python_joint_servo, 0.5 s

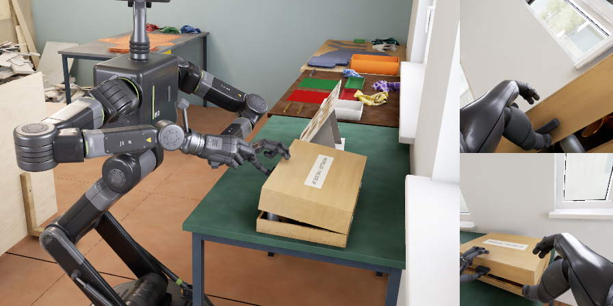R joints 139 95 -139 134 77 -23 56, 401 -220 1041, 18 71 -68, 97 0 26, 60, tips 15 9 124, 24 84 125, 6 84 125, -10 40 66, -21 39 59. L joints 64 26 -108 118 -44 -101 101, 467 35 929, 87 -2 -49, -49 1 -87, 67, tips 15 -5 124, 24 -87 125, 7 -87 125, -10 -40 66, -21 -39 60. Torso joints 282. Base. Camera 773 -1472 1556, -28 89 -36, 95 31 2
right.servo_j([2.420, 1.652, -2.434, 2.341, 1.352, -0.397, 0.978])
right.gripper.move(0.060)
right.move_thumb(0.015, 0.009, 0.124)
right.move_index(0.024, 0.084, 0.125)
right.move_middle(0.006, 0.084, 0.125)
right.move_ring(-0.010, 0.040, 0.066)
right.move_little(-0.021, 0.039, 0.059)
left.servo_j([1.111, 0.447, -1.880, 2.060, -0.768, -1.762, 1.760])
left.gripper.move(0.067)
left.move_thumb(0.015, -0.005, 0.124)
left.move_index(0.024, -0.087, 0.125)
left.move_middle(0.007, -0.087, 0.125)
left.move_ring(-0.010, -0.040, 0.066)
left.move_little(-0.021, -0.039, 0.060)
torso.move(0.282)
base.move(0.000, 0.000, 0.000)

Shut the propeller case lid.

right.servo_j([2.416, 1.650, -2.439, 2.340, 1.345, -0.391, 0.981])
right.move_thumb(0.015, 0.010, 0.124)
right.move_little(-0.021, 0.040, 0.059)
left.servo_j([1.056, 0.453, -1.855, 2.037, -0.816, -1.735, 1.753])
left.gripper.move(0.063)
left.move_thumb(0.014, -0.009, 0.125)
torso.move(0.284)
